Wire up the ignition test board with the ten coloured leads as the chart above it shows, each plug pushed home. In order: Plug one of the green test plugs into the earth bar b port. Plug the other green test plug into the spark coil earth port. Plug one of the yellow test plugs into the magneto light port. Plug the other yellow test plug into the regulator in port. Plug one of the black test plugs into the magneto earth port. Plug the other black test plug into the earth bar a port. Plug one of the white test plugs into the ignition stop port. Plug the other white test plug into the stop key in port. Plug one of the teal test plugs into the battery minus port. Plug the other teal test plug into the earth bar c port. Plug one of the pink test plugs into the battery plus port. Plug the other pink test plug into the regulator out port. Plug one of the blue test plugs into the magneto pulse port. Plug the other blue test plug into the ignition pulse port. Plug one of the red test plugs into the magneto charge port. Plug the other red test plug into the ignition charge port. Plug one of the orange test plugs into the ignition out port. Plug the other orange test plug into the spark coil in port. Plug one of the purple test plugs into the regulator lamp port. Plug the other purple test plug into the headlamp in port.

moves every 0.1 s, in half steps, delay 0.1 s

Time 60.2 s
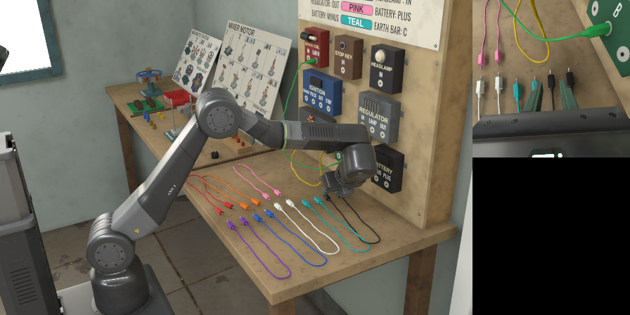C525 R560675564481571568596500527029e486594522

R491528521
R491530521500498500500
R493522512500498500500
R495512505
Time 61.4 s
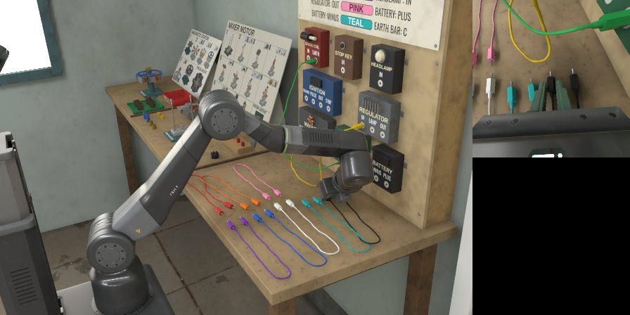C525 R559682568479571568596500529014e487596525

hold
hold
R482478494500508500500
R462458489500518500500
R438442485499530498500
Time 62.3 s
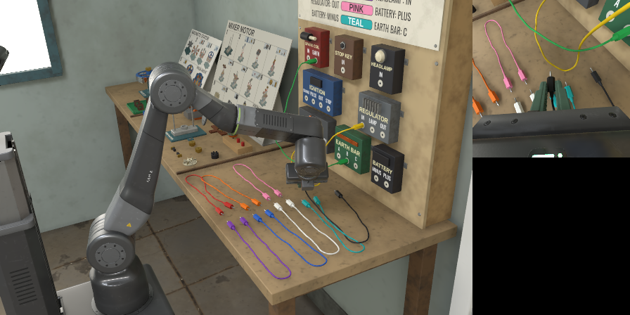C525 R539667565506570571600500492013e461576520

R438474514498548501500
R461480525500550500500
R484484535500550500500
R515488548498550501500
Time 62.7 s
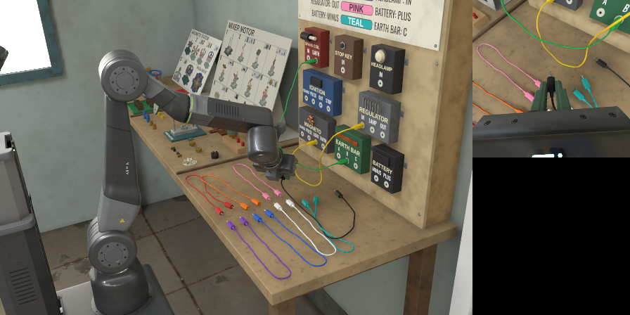C525 R528662569531571563590500456013e435567518

R538490558500550500500
R552494563502544499500
R554496562500538500500
R554496564500536500500
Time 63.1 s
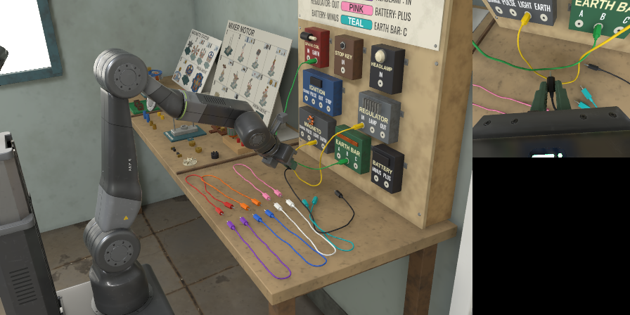C525 R536660581550571549569500428013e433567523

R552496571501534498500
R549498574501530498500
R542498572501526498500
R535498561502522499500
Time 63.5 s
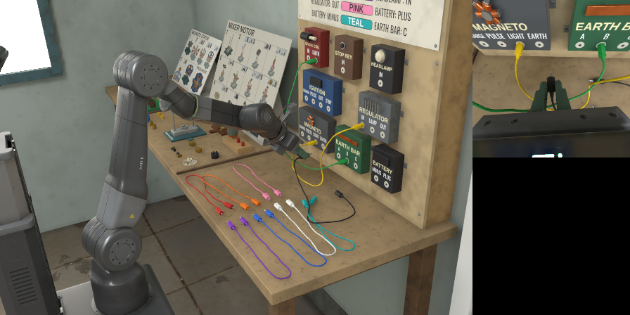C525 R547659597561571535551500414013e441572535

R525498547500516500500
R514498529500508500500
R505498511
hold
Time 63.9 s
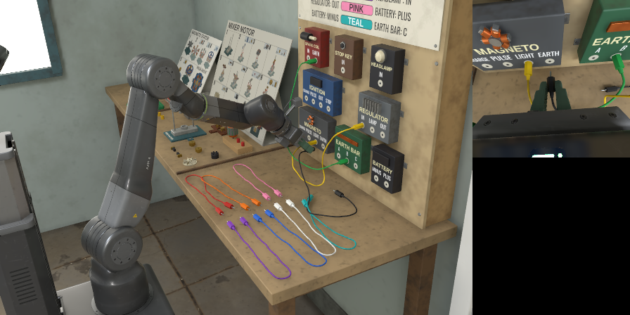C525 R552660607564571530542500409013e447576544

hold
hold
hold
hold
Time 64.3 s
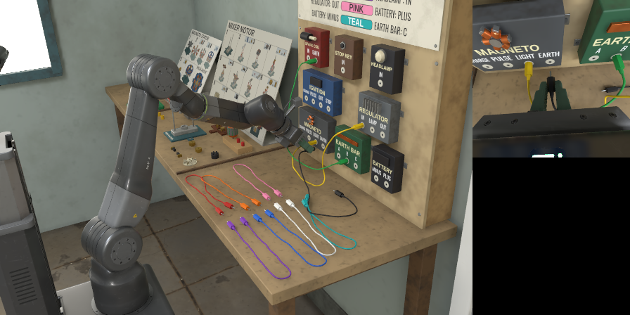C525 R552659607564571530542500409013e447576544

hold
hold
hold
R502498501
R507498502
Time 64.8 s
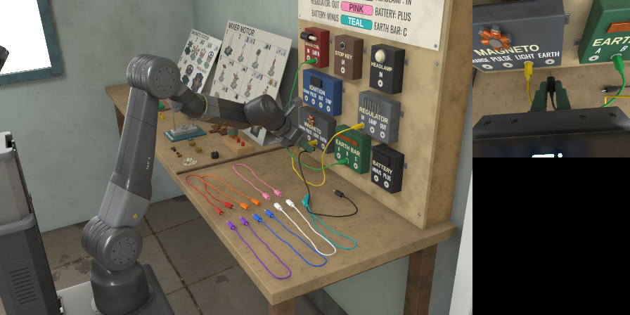C525 R552660607564571530542500409013e447576544

R509500504
R509500504
R509498504
R509496502501502498500
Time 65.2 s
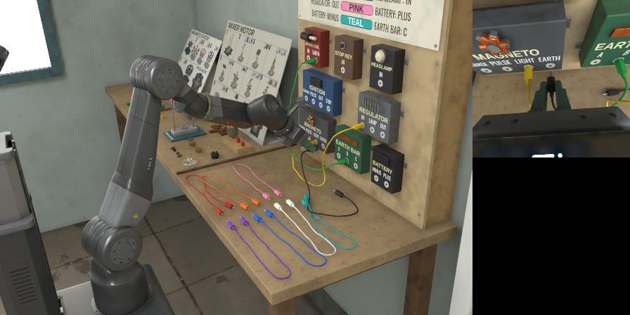C525 R554660608564571530542500409013e448577545

R509498502
R509498504500500500500
R509498504
R509498502
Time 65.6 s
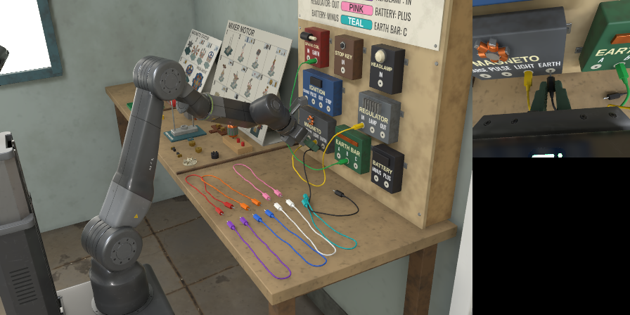C525 R557660609564571529542500409014e450578546

R509498504
R511500503
R512500505
R512500505
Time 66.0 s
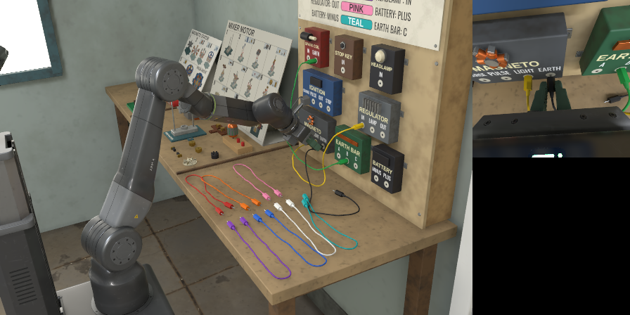C525 R558659610564571529542500409013e451579547

R514500507
R517500508501500498500
R519502508
R519502508
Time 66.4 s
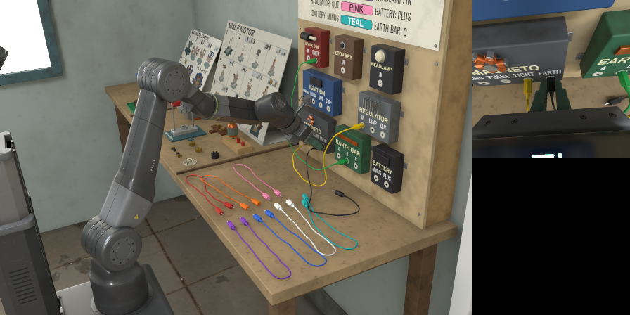C525 R560659610564571529541500409014e452580548

R523502510503500495500
R526502512
R528502513
hold
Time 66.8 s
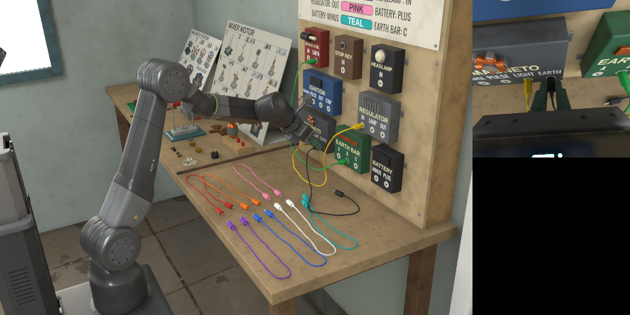C525 R560659610563572529541500409014e453580548

hold
R504502501501500498500
hold
hold
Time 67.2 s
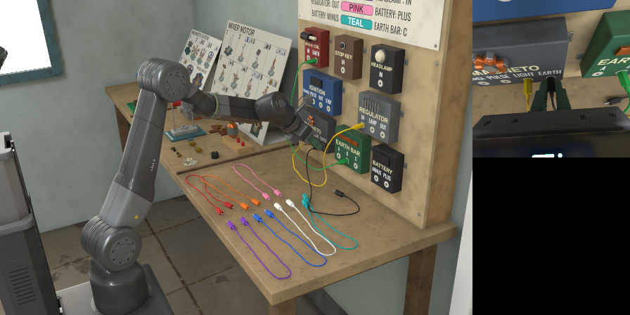C525 R560659610563572529541500409013e453580548

hold
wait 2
R509498504504500493500
R512496505504498493500
R514496507
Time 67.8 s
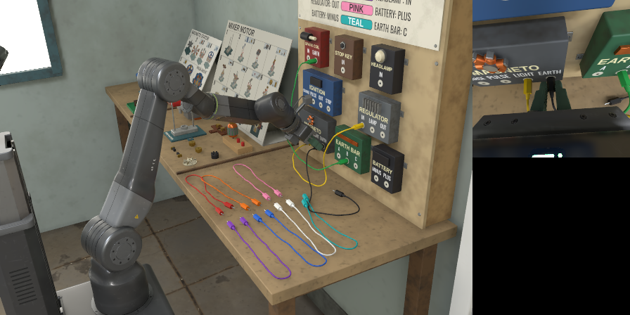C525 R560660610564571529541500409014e452579548

R517496508
hold
hold
R509496504
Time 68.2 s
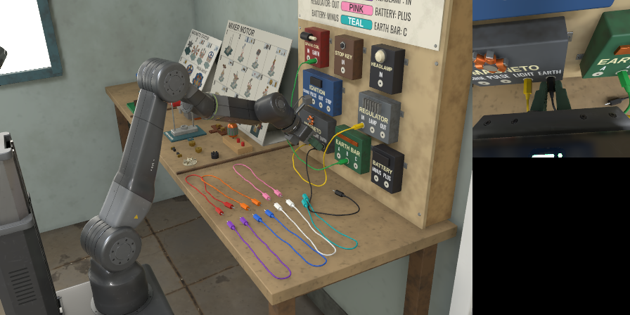C525 R560659610564571529542500409013e453580548

R502496501
R500496500
R498496499503500495513
hold
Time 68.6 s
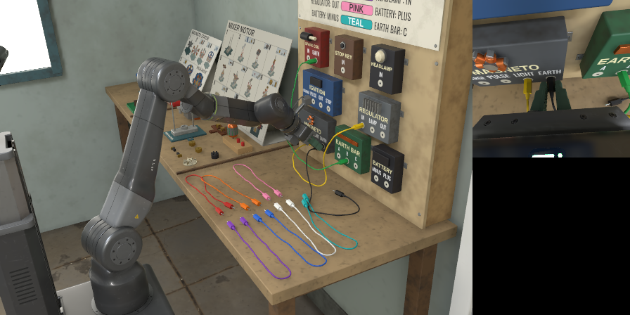C525 R560659610565570530542500409013e452579547

hold
hold
R497496497500500500500
R488490495
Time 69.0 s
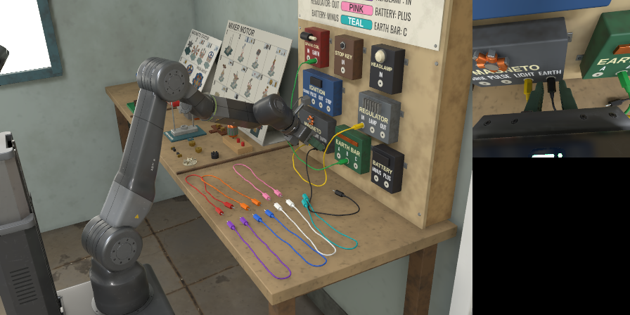C525 R560659610566569531542500409027e452579547

R479480489
R462466481
R445458473499500502500
R429452465498500507500
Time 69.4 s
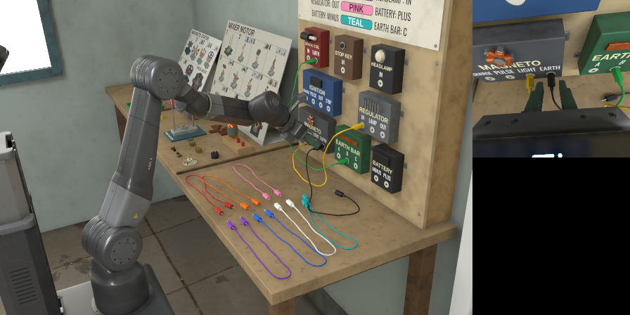C525 R555655608566569530542500409027e447576544

R415452460496500509500
R408458456493498512500
R406468450491498515500
R417482435491494519500
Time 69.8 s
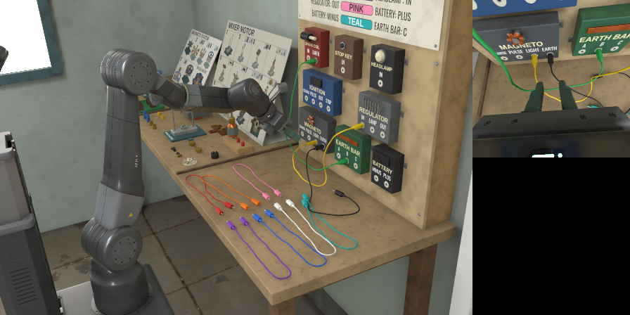C525 R537645600561574529542500409027e433569532

R435494420491486521500
R474514410491478519500
R512530406490472517500
R535532406490468515500
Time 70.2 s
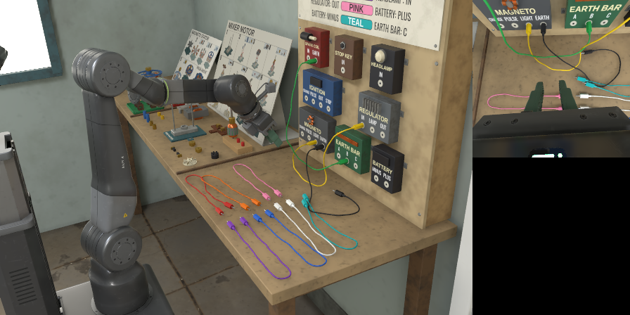C525 R524644583548583529551500414027e422566520

R541524406489468513500
R537516414489472511500
R531512428490476509500
R521506447491482506500
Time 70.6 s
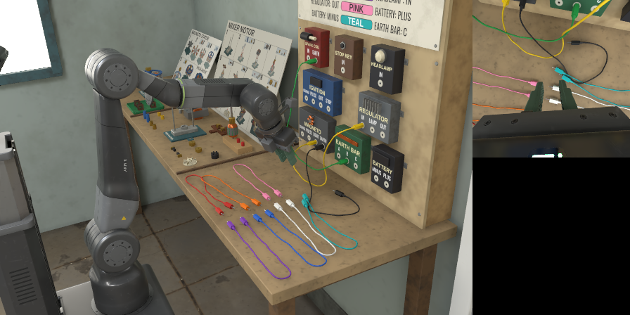C525 R532650563532589532569501428027e429566520

R514504461493486504500
R507502480
R502500493
hold
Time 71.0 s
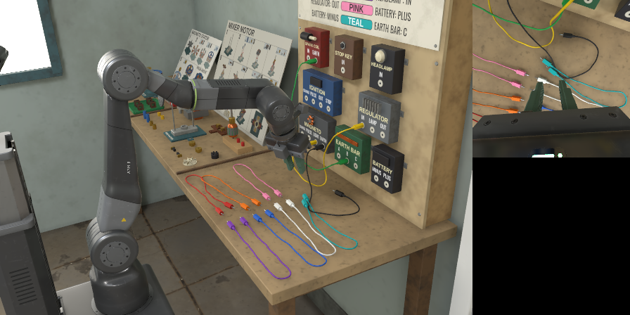C525 R536651555526592531577500436027e434567519

hold
R514516507505492497514
R530536513511482493500
R546554519516472490500
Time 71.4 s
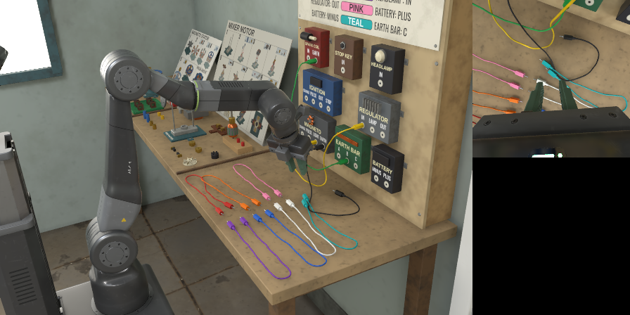C525 R538654556526590534579500439027e436568520

R556560523519466487500
R560554523522464488500
R560544523524462489500
R561534525524462489500
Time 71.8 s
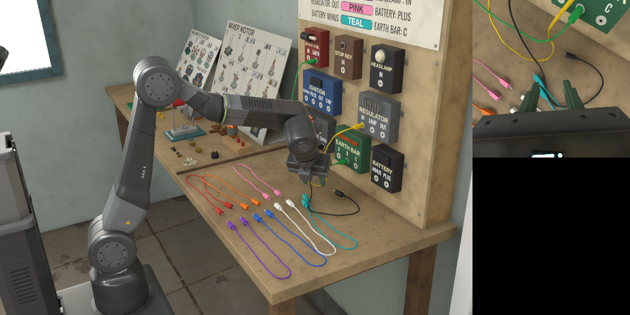C525 R551666560522582553592501461041e452573522

R563524527523464492500
R561520527517470495500
R557522526512478497500
R543520522506486498500
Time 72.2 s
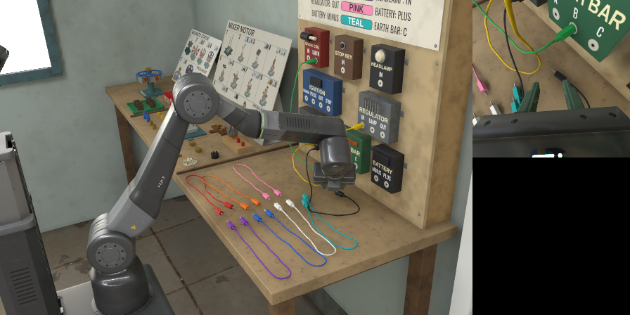C525 R565672566510572569599500486041e473584522

R529514515502492499500
R515506509502496499500
hold
hold
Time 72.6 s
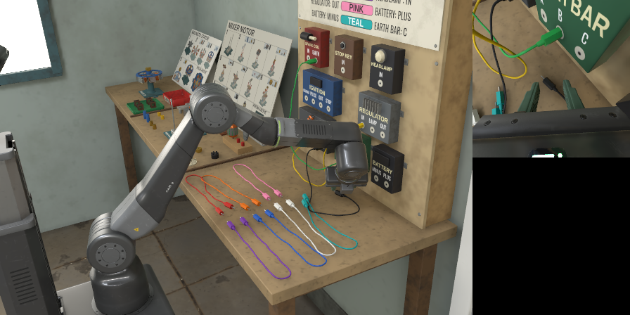C525 R571675569506571571600500491041e482591524

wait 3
R496498501
hold
hold
R498498501
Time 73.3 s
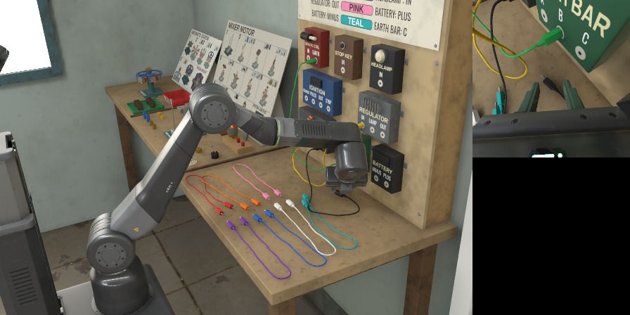C525 R570675569506570571600500491041e482591524

hold
R499500502
R497512511500504500500
R495526520498506501500
R494528518498504501500
R497522511500504500500
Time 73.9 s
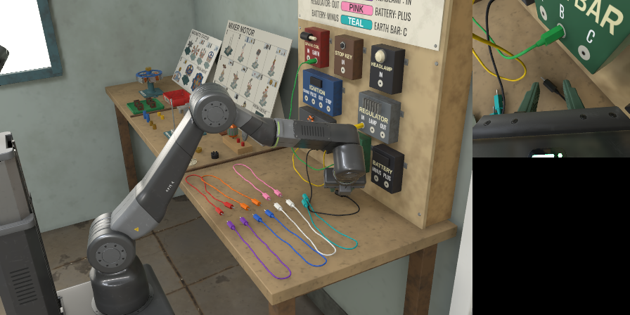C525 R570678572507571570599501489041e482592525

R497512505
hold
hold
R500498500499500498460
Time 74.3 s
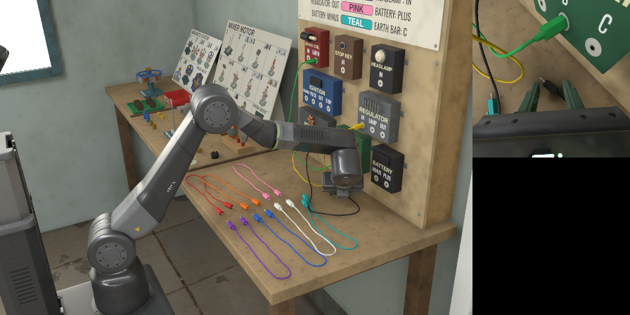C525 R570681573509571570599501487041e483592526

hold
R498498501
hold
hold
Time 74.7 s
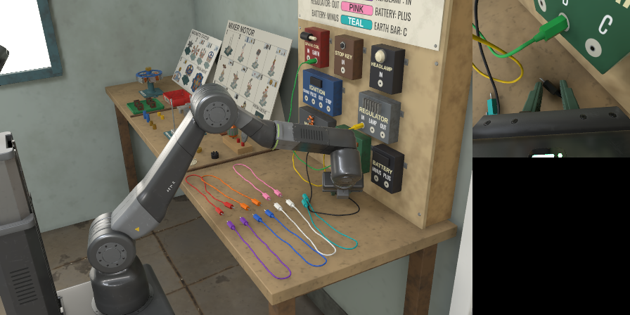C525 R570681573509571570599500487021e483592526

hold
hold
hold
R481480492500506500500
R459458484500514500500
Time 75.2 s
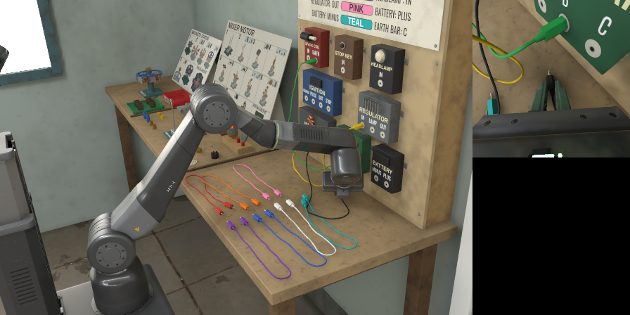C525 R570681573509571570599500487013e483592526

R436436476500524500500
R419428474500534500500
R408428475500540500500
R405436476498542501500
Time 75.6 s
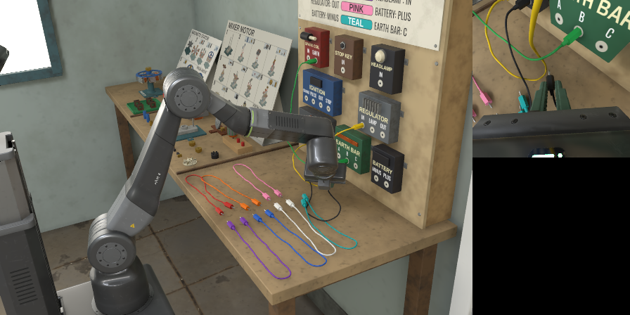C525 R557669569522571567595500470013e464579522

R403440478498544501500
R407442483500548500500
R431450498501546502500
R457458511499544502500
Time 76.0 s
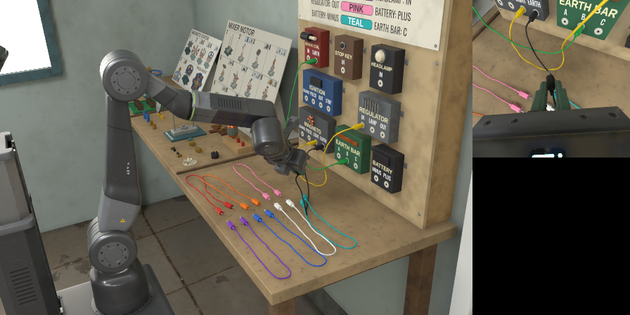C525 R537656564543571556579500439013e431567517

R499468535500540500500
R546478562501534498500
R580500574500528500500
R592522573500524500500
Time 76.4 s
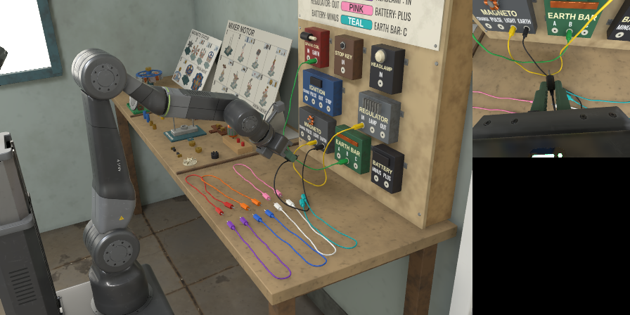C525 R536648571557571541558500419013e424566518

R588534557502520499500
R577540542502516499500
R559536528502510499500
R544530517501508498500
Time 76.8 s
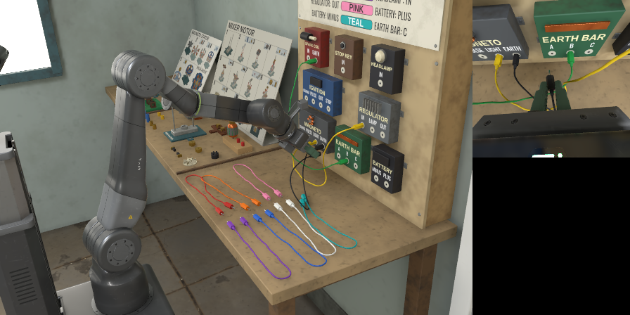C525 R554655585562571532545500411013e443571532

R527516507
R509506502500502500500
hold
hold
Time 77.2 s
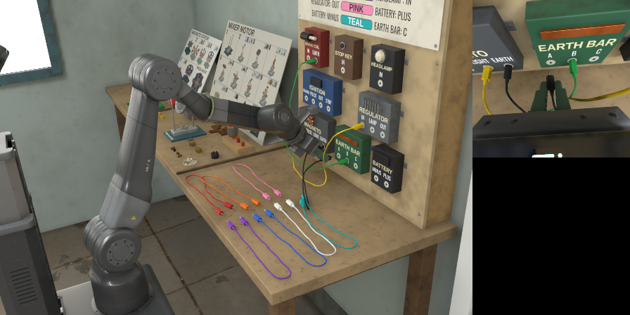C525 R561659588564571530542500409013e449574537

hold
hold
hold
R499500496
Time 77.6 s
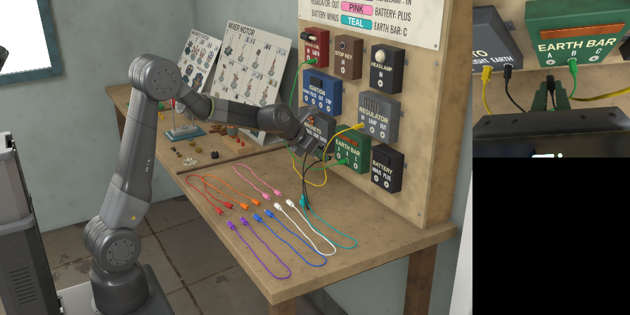C525 R561659588564571530542500409013e449575537

hold
hold
hold
R502496499499502498500
R506496500501504496500
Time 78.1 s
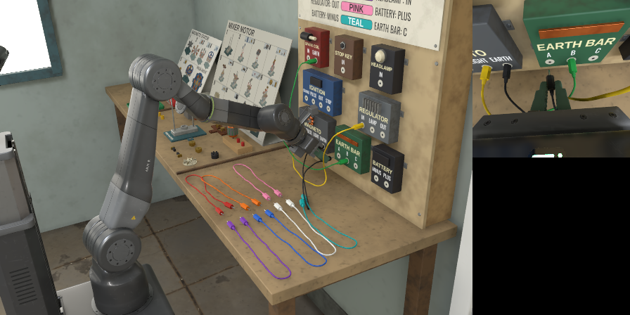C525 R561660587564571530542500409013e449575537

R509498502503504495500
R509498504503504495500
R509498504
R509496504501500498500
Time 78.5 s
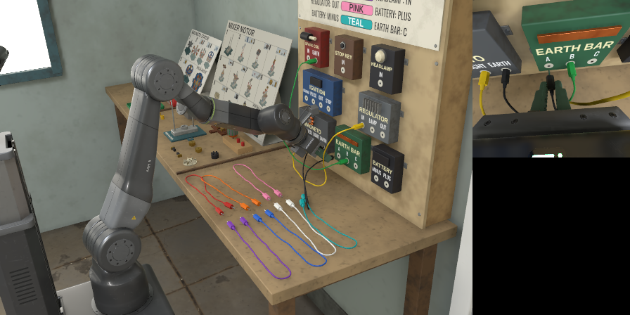C525 R563659588567569528539500408013e450575537

R509496504
R509498504
R509498504
R507498504
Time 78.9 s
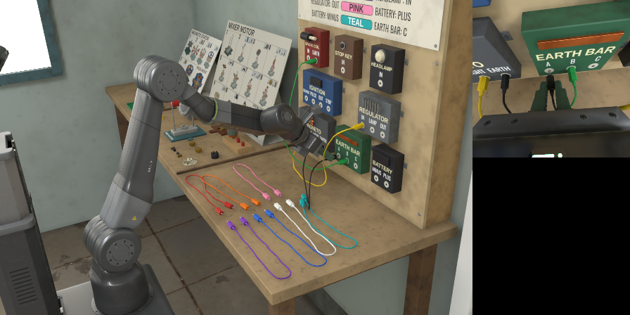C525 R565659589568568529539500408013e452576538

R507498504
R507498504
hold
R498498499
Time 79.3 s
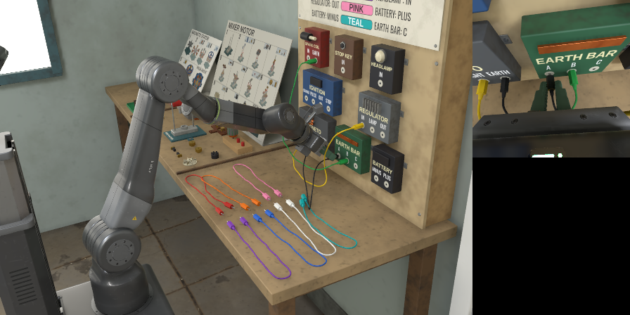C525 R567659590567568528539500408013e453577539

hold
hold
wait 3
R501498502
R503498503
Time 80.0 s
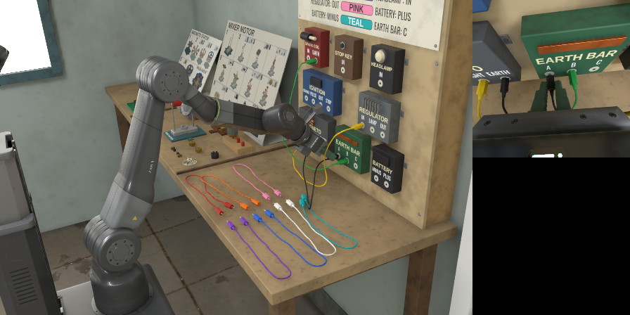C525 R567659590568568529539500408013e453577539

R508496506
R512498507
R515498509501500498500
R517498510
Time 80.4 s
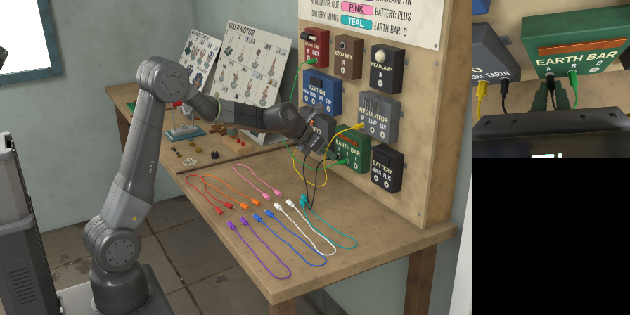C525 R567659590567569528539500408013e453577540

R519498509503500495500
R521498511
R526500512
R526500514
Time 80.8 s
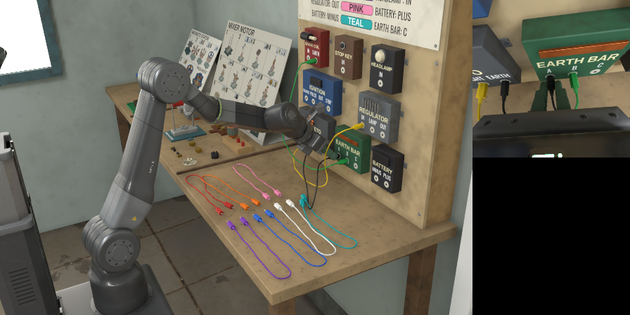C525 R568659590567569528538500408013e454578540

hold
hold
R514498507503500495500
R501498502
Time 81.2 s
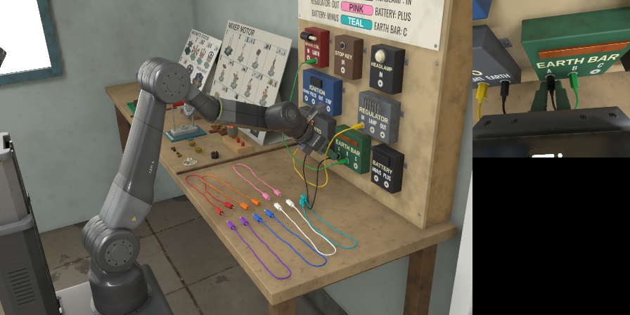C525 R568659590567569527538500408013e455578540

R498498499
R495498497501500498513
hold
hold
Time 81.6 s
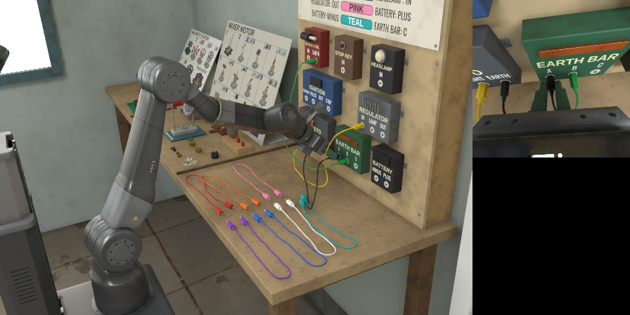C525 R568659590568568528538500408013e454577540

hold
hold
hold
R498496499
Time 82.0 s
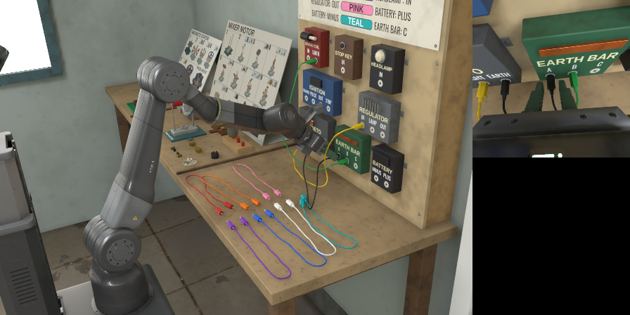C525 R567659590568568528538500408026e453577540

R488488495501498502500
R475478490499498502500
R458466480497498505503
R441456472498496507500
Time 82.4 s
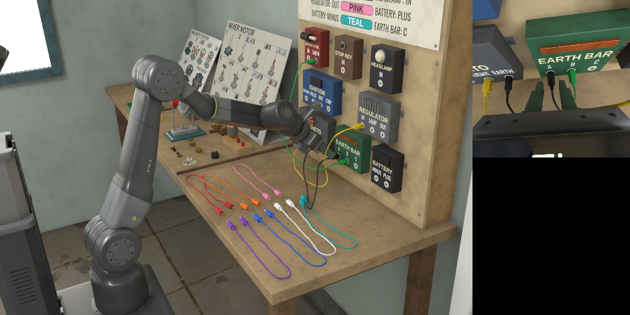C525 R564656589567569528539500408026e451575538

R424452464496496509500
R410452458493496512500
R400460452491494515500
R400472450494490516500
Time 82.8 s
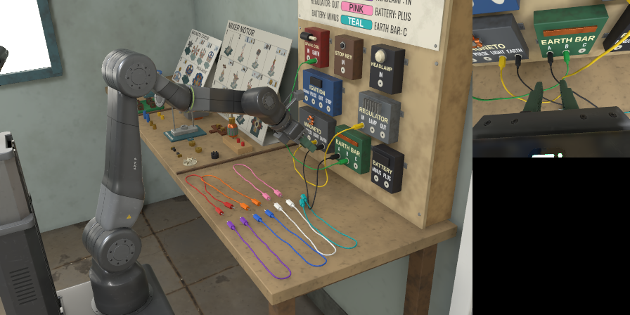C525 R546646581560575528542499409029e436569528

R415494452493476512500
R435512457494460508500
R458526466497450505500
R477532475501448502500
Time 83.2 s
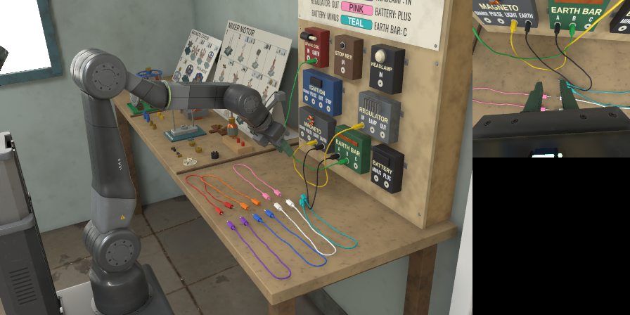C525 R529645571548580536561499421029e422565517

R489534480502450499500
R493534483502450499500
R496534485503450497500
R497534482505448497500
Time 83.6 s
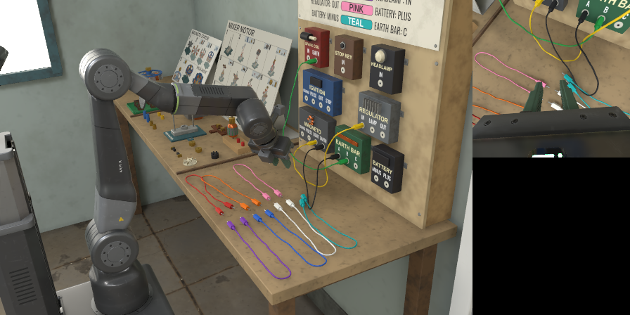C525 R527653567531579553586500450029e426566516

R496534478506448498500
R498532476504450499500
R496530470506450498500
R495528466508450498500
